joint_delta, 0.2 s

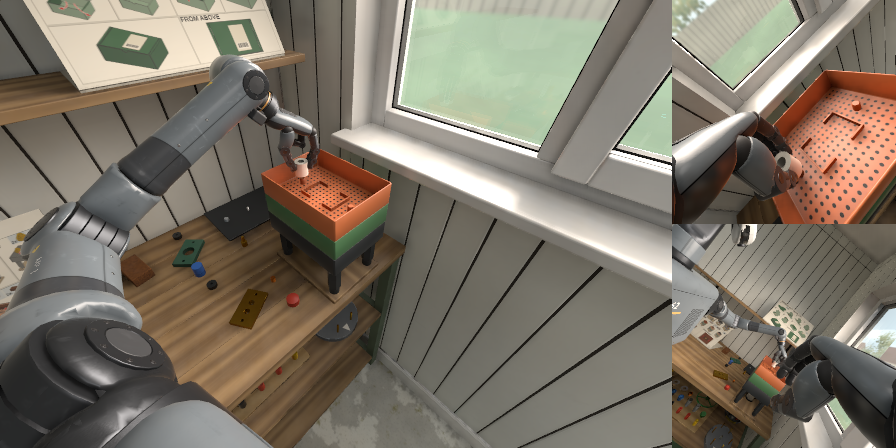R joints 9 60 41 132 137 -82 -21, 360 -205 440, 11 57 -82, 14 80 58, 24, tips 16 26 124, 25 67 124, 6 67 125, -13 40 66. L joints 26 72 0 100 86 -80 -8, 583 402 286, 0 -2 -100, -87 49 -1, 21, tips 17 -26 123, 25 -64 125, 6 -64 125, -14 -43 56. Torso joints 702. Base. Head 30 42. Camera 122 42 614, 64 37 -67, 50 -87 0

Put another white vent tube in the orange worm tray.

R500500500500500500500499t500499500i500501500m500500500r500500500 L495499501502499503499485t504472489i499515495m500515493r500500500 B500500500
